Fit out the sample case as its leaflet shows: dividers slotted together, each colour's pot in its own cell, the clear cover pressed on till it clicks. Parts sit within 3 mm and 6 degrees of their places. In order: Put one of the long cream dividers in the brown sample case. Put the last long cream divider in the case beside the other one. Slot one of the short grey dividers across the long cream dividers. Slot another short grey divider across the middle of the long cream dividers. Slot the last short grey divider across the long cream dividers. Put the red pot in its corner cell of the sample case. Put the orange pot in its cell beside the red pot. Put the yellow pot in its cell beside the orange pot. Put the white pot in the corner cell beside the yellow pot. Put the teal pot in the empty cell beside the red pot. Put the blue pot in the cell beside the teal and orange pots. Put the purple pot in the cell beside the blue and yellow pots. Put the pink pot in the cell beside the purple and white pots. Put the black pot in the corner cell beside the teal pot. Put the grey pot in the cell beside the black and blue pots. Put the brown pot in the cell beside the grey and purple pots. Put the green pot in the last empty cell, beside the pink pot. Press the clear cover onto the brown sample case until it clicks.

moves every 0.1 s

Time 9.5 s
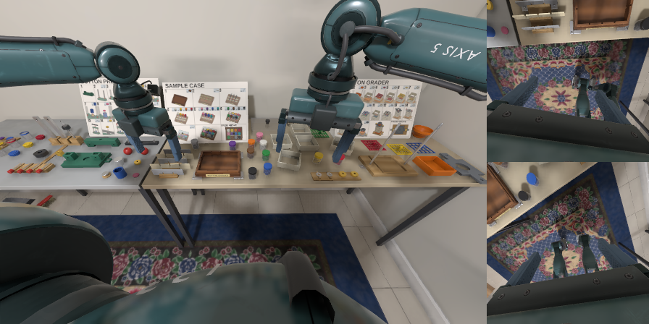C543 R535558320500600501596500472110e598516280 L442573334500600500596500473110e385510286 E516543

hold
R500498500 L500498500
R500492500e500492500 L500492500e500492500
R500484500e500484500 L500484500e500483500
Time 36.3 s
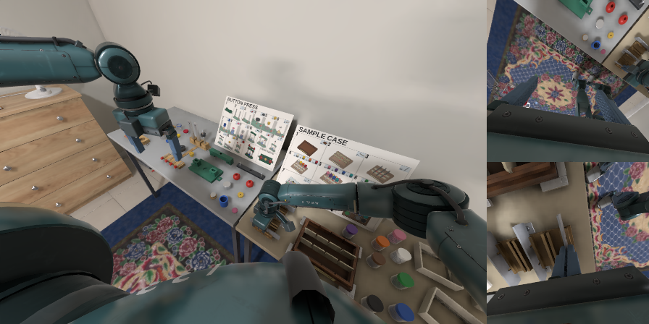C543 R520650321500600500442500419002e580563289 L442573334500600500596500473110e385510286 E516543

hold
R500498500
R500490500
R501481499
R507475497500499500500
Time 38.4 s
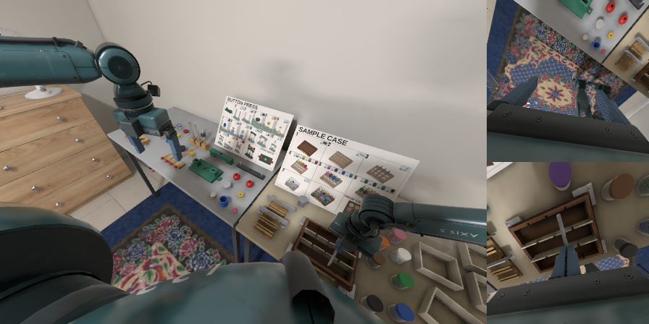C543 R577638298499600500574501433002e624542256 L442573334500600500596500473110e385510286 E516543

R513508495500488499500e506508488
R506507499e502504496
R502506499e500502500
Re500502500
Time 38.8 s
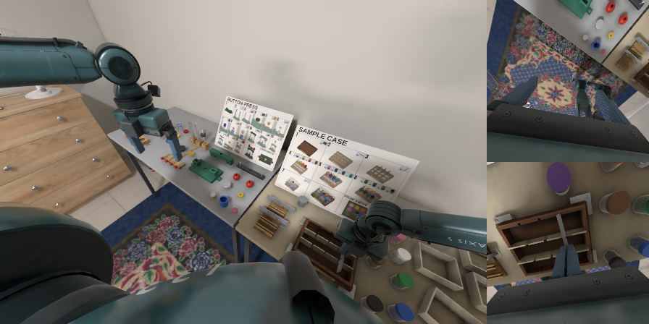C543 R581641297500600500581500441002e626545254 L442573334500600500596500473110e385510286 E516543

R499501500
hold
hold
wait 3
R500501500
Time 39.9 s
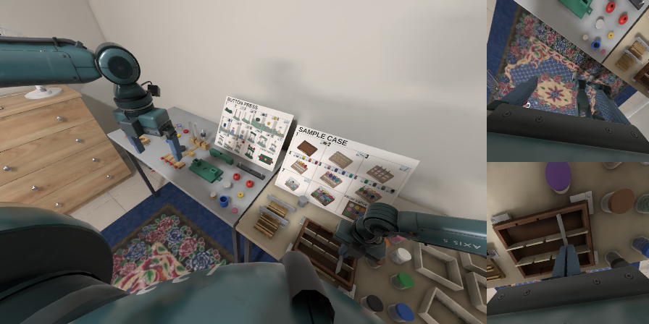C543 R581643296500600500581500441002e625546254 L442573334500600500596500473110e385510286 E516543

R500505500
R500503500
R500502500
R500502500
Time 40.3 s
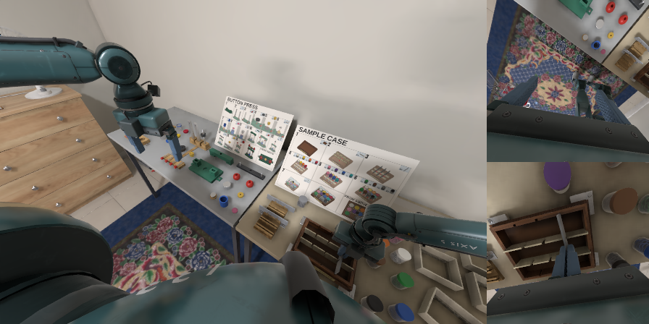C543 R581645297500600500581500441002e625547254 L442573334500600500596500473110e385510286 E516543

R500502500
R500503500
R500504500
R500505500
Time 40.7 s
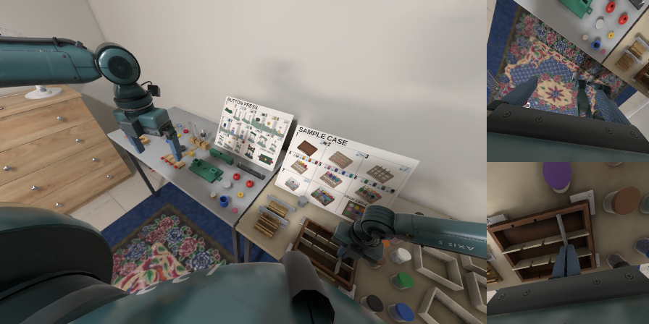C543 R581646296500600500581500441002e625548255 L442573334500600500596500473110e385510286 E516543

R500505500
R500505500
R500506500
R500506500
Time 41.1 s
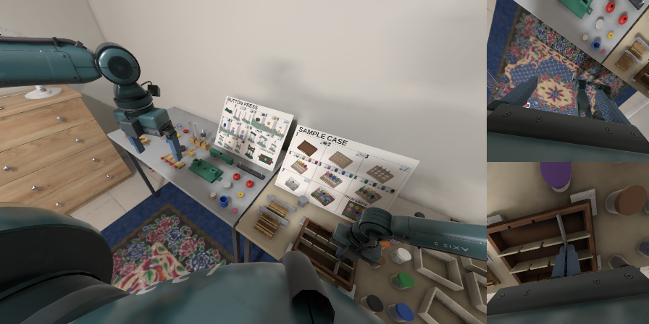C543 R581648297500600500581500441002e624549255 L442573334500600500596500473110e385510286 E516543

R500506500
R500504500
R500502500
R500500500
hold
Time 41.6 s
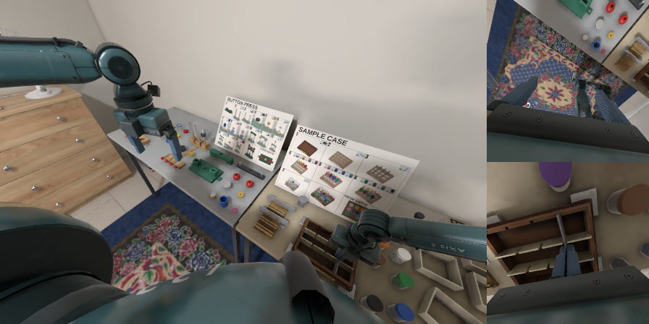C543 R581650297500600500581500441002e624550256 L442573334500600500596500473110e385510286 E516543

hold
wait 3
R500500500500500501520
hold
hold
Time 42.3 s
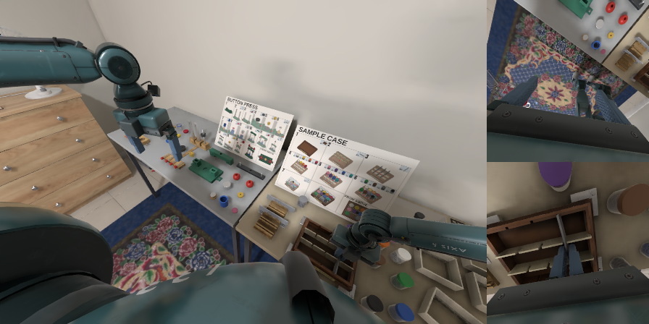C543 R581650297499600500581501441012e624550255 L442573334500600500596500473110e385510286 E516543

hold
hold
hold
R500498500
R500488500
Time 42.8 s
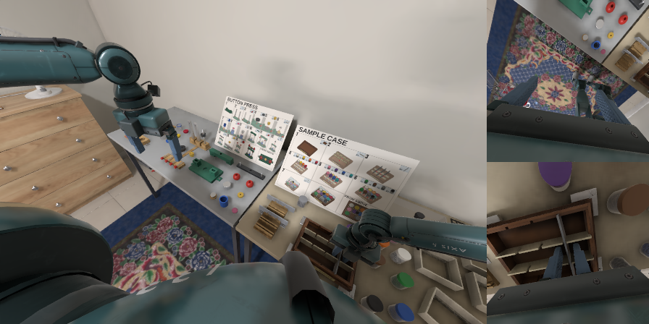C543 R581650296499600500581500441022e624550255 L442573334500600500596500473110e385510286 E516543

R498479502
R490477507500504500500
R482480514500509500500
R472486522500518499500
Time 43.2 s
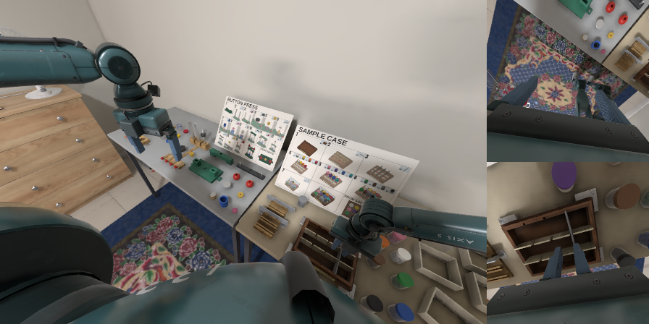C543 R577641300499600500577501436022e624546257 L442573334500600500596500473110e385510287 E516543

R466493526500527499500
R465498526499532500500
R468500524500532501500e476507528
R467500524500532500500
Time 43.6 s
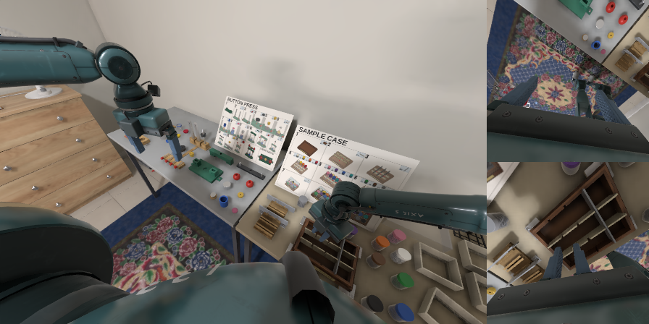C543 R562639310500600500543500410022e614549269 L442573334500600500596500473110e385510286 E516543

R466500525500532500500
R465500526500533500500
R467500526501533500500
R466500525501532500500
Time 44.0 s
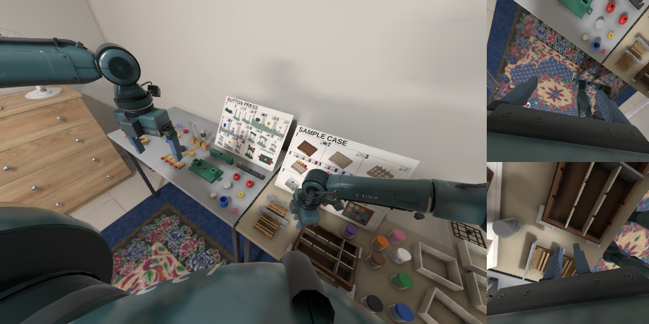C543 R548639321500600500495500400022e602553280 L442573334500600500596500473110e385510286 E516543

R467500525500531500500
R467502525500530500500
R470505523500528500500
R479508516501521500500
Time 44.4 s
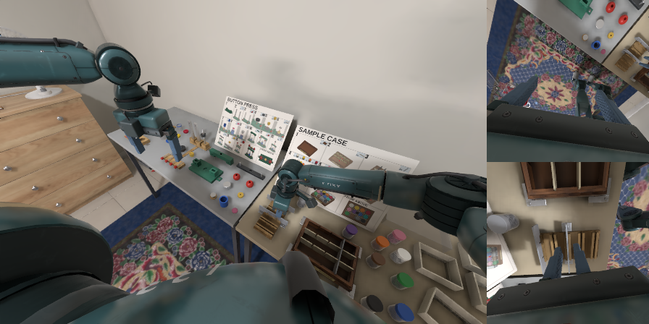C543 R534640332500600499452499412022e587558287 L442573334500600500596500473110e385510286 E516543

R488510509501513500500
R495508504501506500500
R498506501
hold
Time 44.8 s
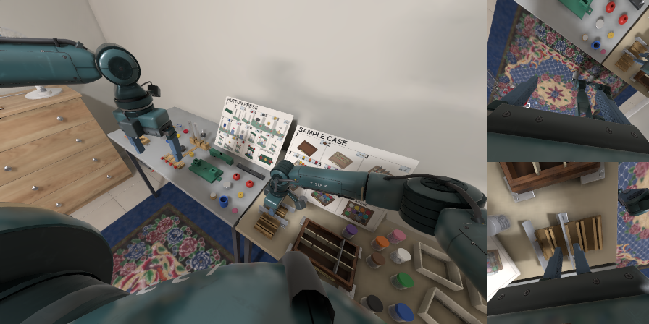C543 R530643334500600500441500419022e582561288 L442573334500600500596500473110e385510286 E516543

R501501500500500500500
hold
hold
hold
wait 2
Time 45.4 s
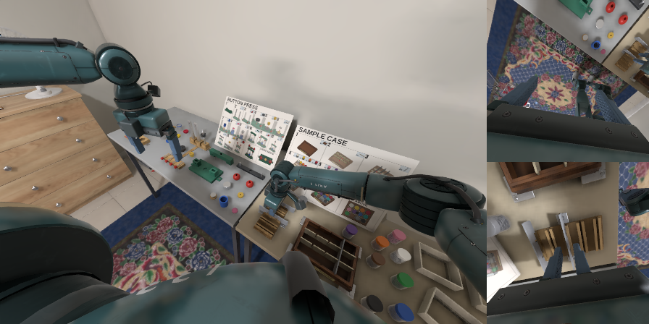C543 R530644334500600500441500419022e582561288 L442573334500600500596500473110e385510286 E516543

R500507500
R500513500
R500516500
R500515500
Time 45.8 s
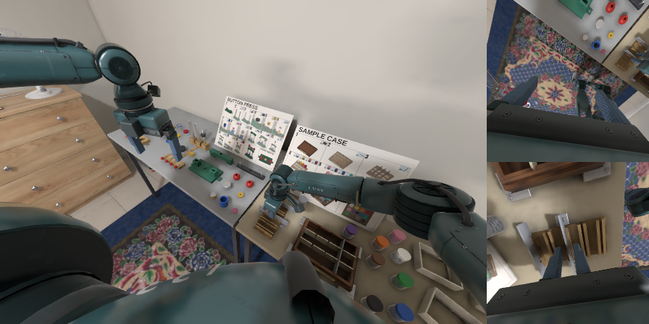C543 R531649334500600500441500419022e581563288 L442573334500600500596500473110e385510286 E516543

R500509500
R500503500
hold
hold
R500500500500500500478
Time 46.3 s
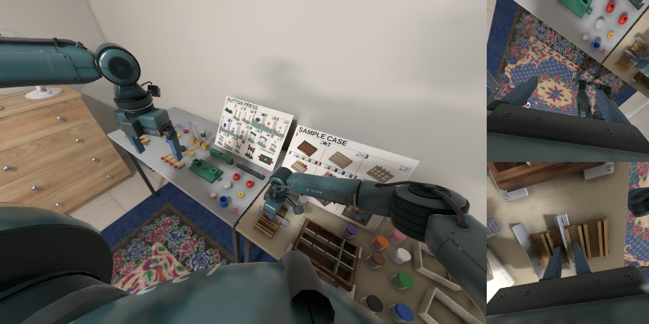C543 R530651334500600500441500419022e580565288 L442573334500600500596500473110e385510286 E516543

hold
hold
hold
hold
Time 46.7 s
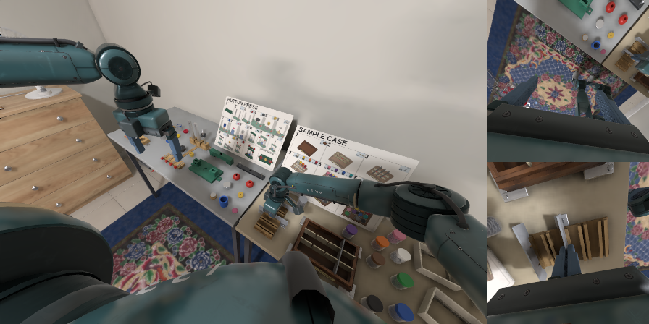C543 R531651334500600500441500419002e580565288 L442573334500600500596500473110e385510286 E516543

hold
R500498500
R500490500
R501480499
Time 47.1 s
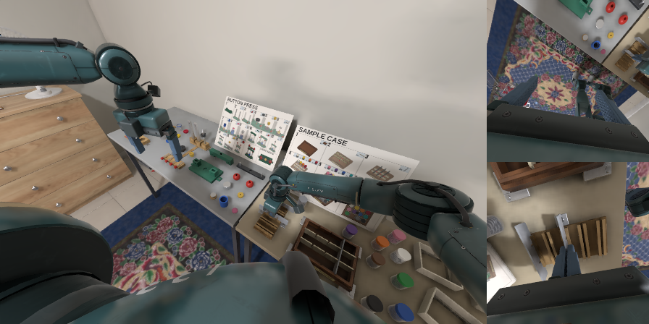C543 R530648334500600500441500419002e581564288 L442573334500600500596500473110e385510286 E516543

R506474496500499500500
R511474492500496500500
R518480487500488500500
R523488482499479500500
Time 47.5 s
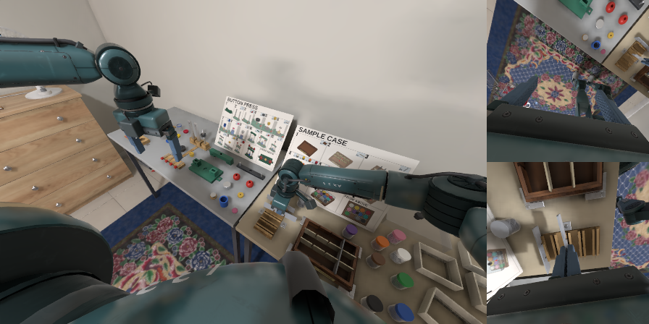C543 R536638330500600501452500412002e589557286 L442573334500600500596500473110e385510286 E516543

R526495480499473500500e526489489
R526499481500471500500e525489488
R525500481500471500500
R525500481500471500500
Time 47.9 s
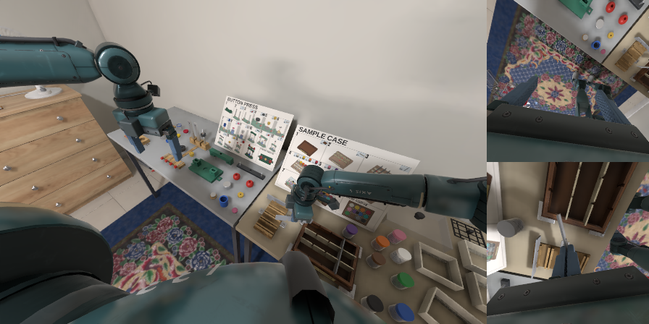C543 R546637323500600501488501401002e601552281 L442573334500600500596500473110e385510286 E516543

R525500481499471500500
R526500481499470500500
R525500481500470500500
R525500480500470500500
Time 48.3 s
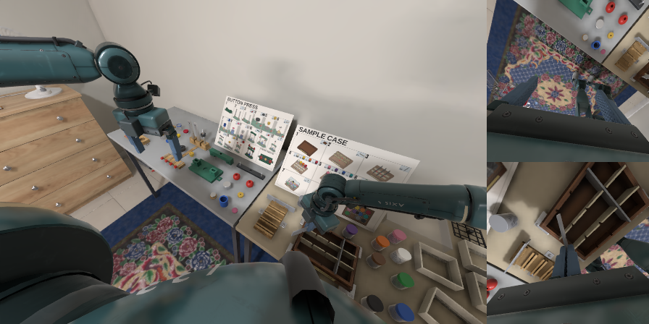C543 R558637313499600500537501407002e611549273 L442573334500600500596500473110e385510286 E516543

R526501480500471500500
R526501481500471500500
R524502482500472500500
R521504484500475500500
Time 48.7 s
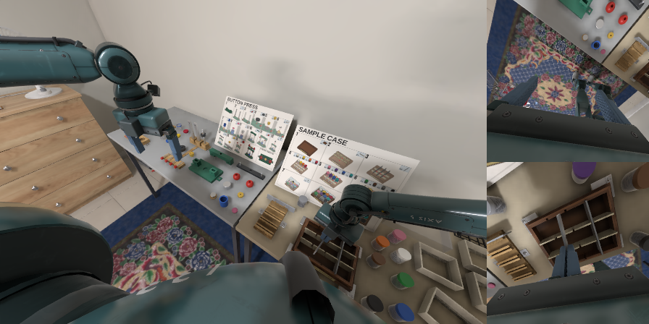C543 R569638305500600501572501431002e619547264 L442573334500600500596500473110e385510286 E516543

R515507489499482500500
R508508493499489499500
R503507497e499501501
R501506499500499500500e499501501
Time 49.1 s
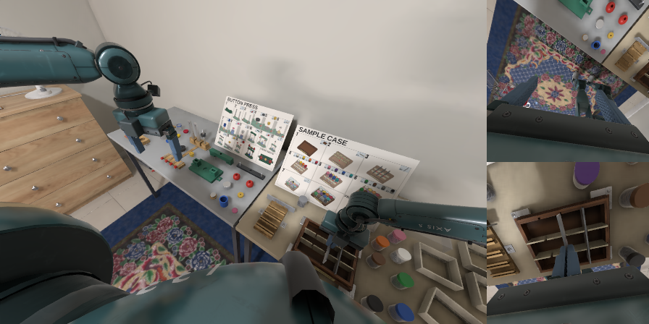C543 R572641303500600500581500441002e621547261 L442573334500600500596500473110e385510286 E516543

Re499501501
hold
hold
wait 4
R500501500
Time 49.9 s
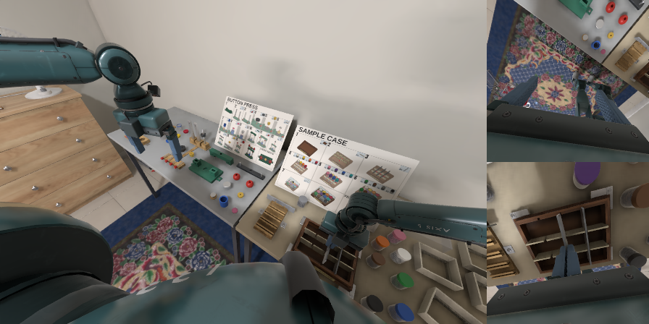C543 R572641303500600500581500441002e621548261 L442573334500600500596500473110e385510286 E516543

R500503500
R500504500
R500505500
R500505500
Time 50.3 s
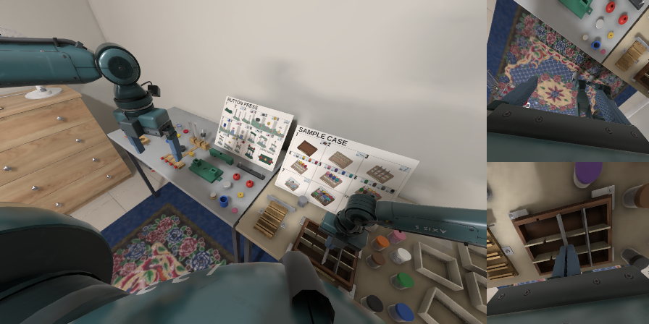C543 R572643303500600500581500441002e620548262 L442573334500600500596500473110e385510286 E516543

R500505500
R500504500
hold
R500502500
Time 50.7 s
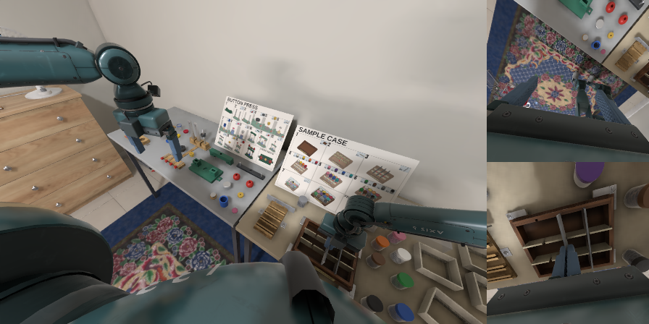C543 R572645303500600500581500441002e620549262 L442573334500600500596500473110e385510286 E516543

R500502500
R500503500
R500504500
R500505500
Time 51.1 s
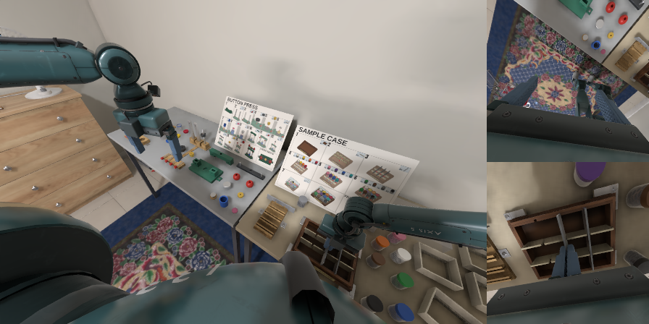C543 R572646303500600500581500441002e620550262 L442573334500600500596500473110e385510286 E516543

R500505500
R500505500
R500505500
R500506500
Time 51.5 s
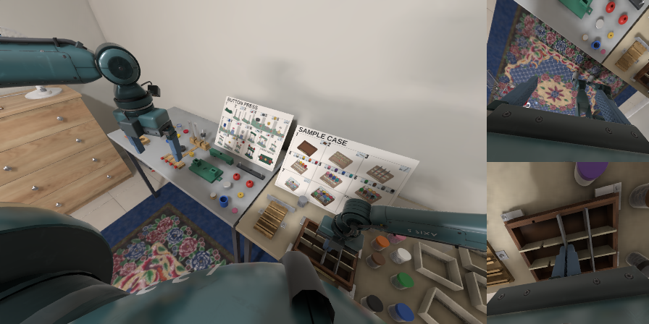C543 R572649303500600500581500441002e619551263 L442573334500600500596500473110e385510286 E516543

R499506499
R500505500
R500502500
R500500500
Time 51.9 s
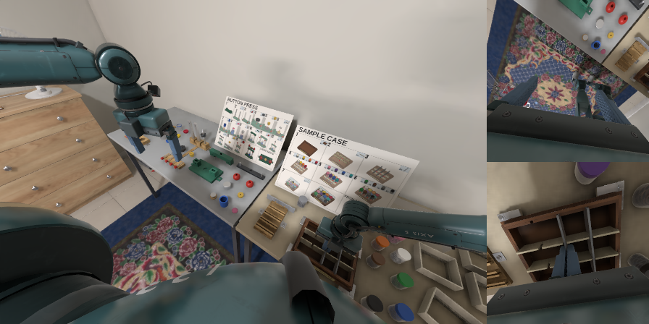C543 R572650303500600500581500441002e619553263 L442573334500600500596500473110e385510287 E516543

hold
hold
hold
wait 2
R500500500500500500520
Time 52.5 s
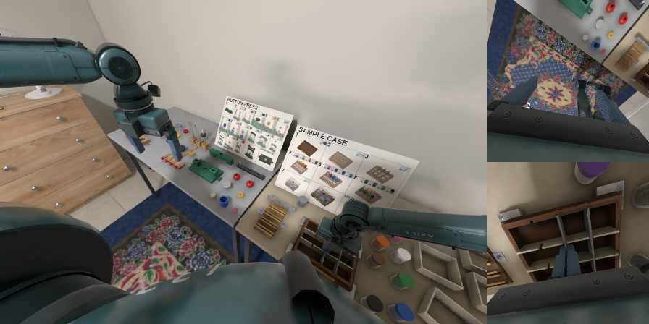C543 R572650303500600500581500441002e619552263 L442573334500600500596500473110e385510286 E516543

hold
hold
hold
hold
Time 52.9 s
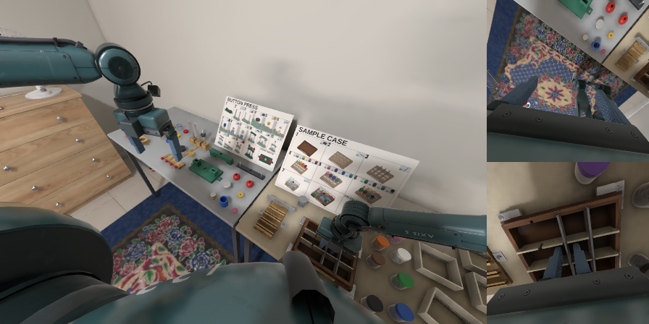C543 R572650303500600500581500441022e619552263 L442573334500600500596500473110e385510286 E516543

R500493500
R500483501
R497477506500502500500
R491478513500505500500
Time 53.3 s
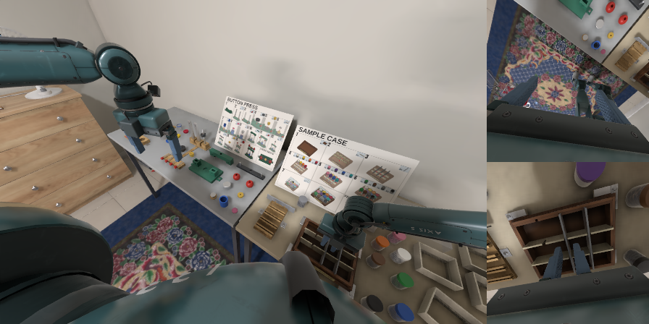C543 R572644304500600500580500440022e620550262 L442573334500600500596500473110e385510287 E516543

R484482522500514500500
R480490529500523500500
R479496531500529500500
R479499530500532500500
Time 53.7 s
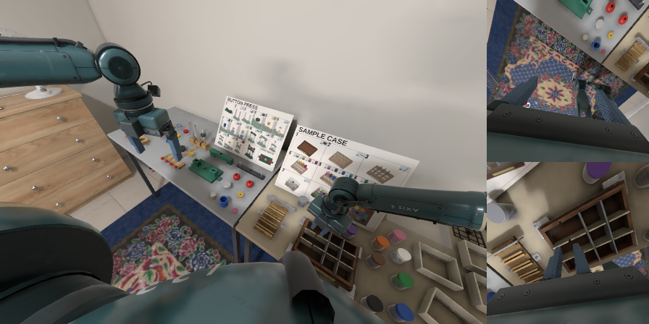C543 R564639315500600500559500419022e613550270 L442573334500600500596500473110e385510286 E516543

R479500529500532500500
R479500530500532500500
R479500530500532500500e473505521
R479500530501532500500
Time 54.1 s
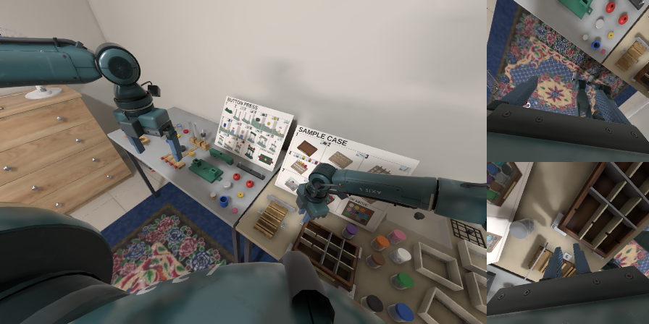C543 R555639328500600499514499401022e603553279 L442573334500600500596500473110e385510286 E516543

R478500531501532499500
R478500531500532499500
R479501531500532500500
R480504529501530500500
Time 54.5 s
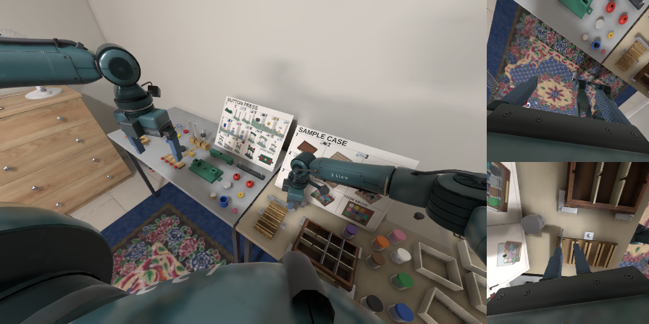C543 R546639341500600499466499406022e589556287 L442573334500600500596500473110e385510286 E516543

R484507523501524500500
R489510515501517500500
R495509508501510500500
R499507503
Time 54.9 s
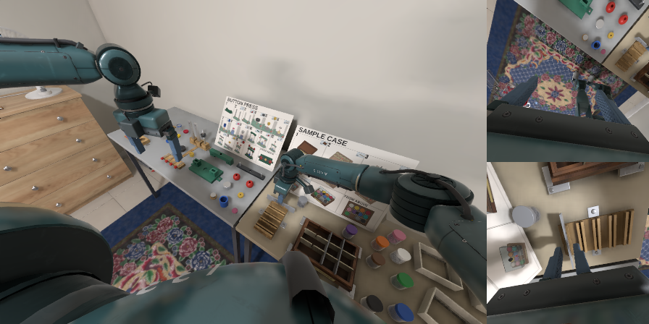C543 R541642348500600500443500418022e578560290 L442573334500600500596500473110e385510286 E516543

R500505501
R500502500
R500500500500500500500
hold
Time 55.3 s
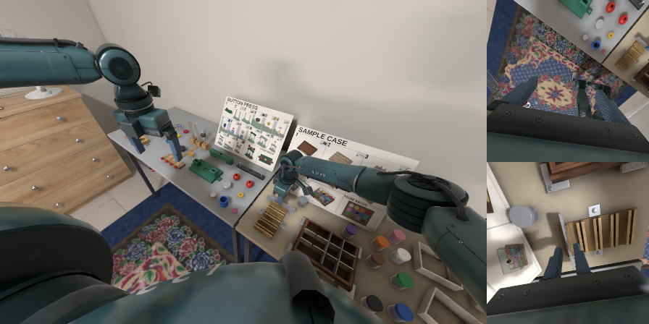C543 R540644348500600500441500419022e578561290 L442573334500600500596500473110e385510286 E516543

hold
hold
hold
R500506499
R500513499
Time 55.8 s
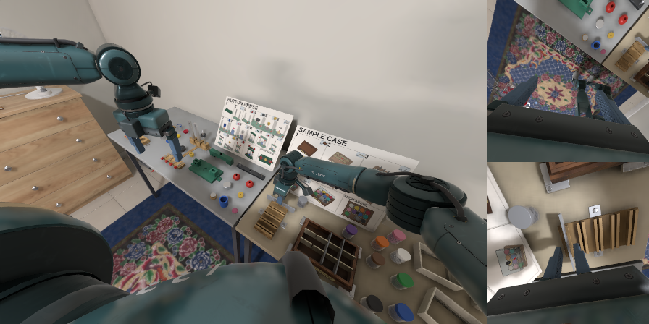C543 R540645348500600500441500419022e578562290 L442573334500600500596500473110e385510287 E516543

R500516500
R500515500
R500509500
hold
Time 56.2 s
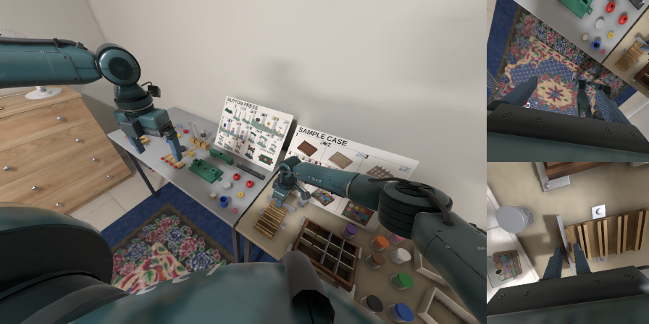C543 R540651348500600500441500419022e575565289 L442573334500600500596500473110e385510287 E516543

hold
R500500500500500500478
hold
hold
hold
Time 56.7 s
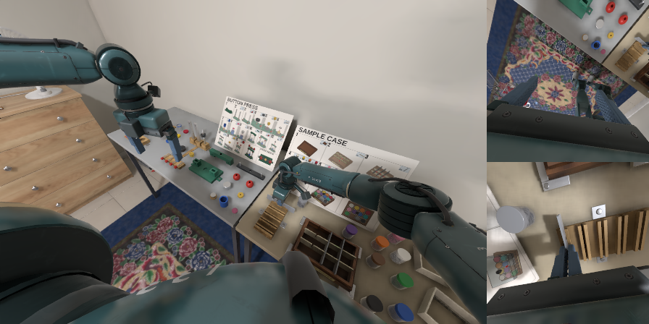C543 R541651348500600500441500419003e575565289 L442573334500600500596500473110e385510287 E516543

R500498500
R500490500
R501481499
R503475494500499500500
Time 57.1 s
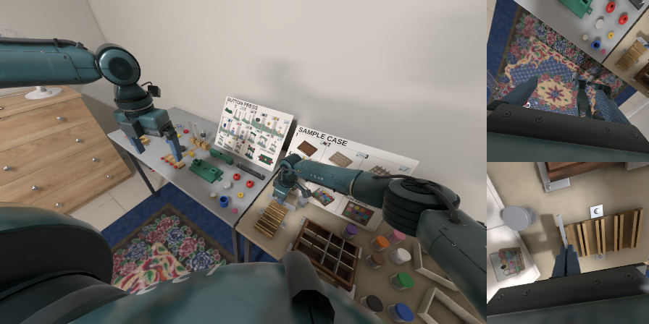C543 R541647348500600500441500419002e577562289 L442573334500600500596500473110e385510286 E516543

R507474489500496500500
R511480482500488500500
R513488478499479500500
R514495476499473500500
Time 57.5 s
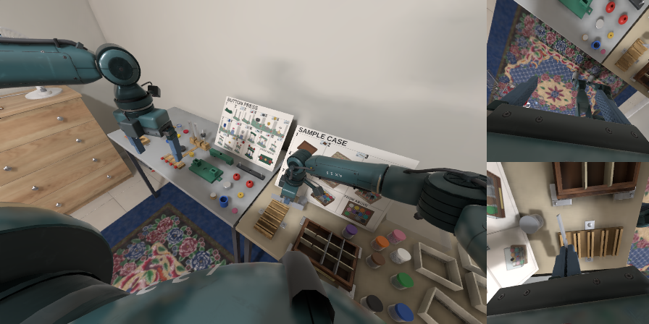C543 R545638341500600501457500410002e589556287 L442573334500600500596500473110e385510287 E516543

R514498477499471500500
R514500476500471500500
R514500476500471500500
R514500477499471500500
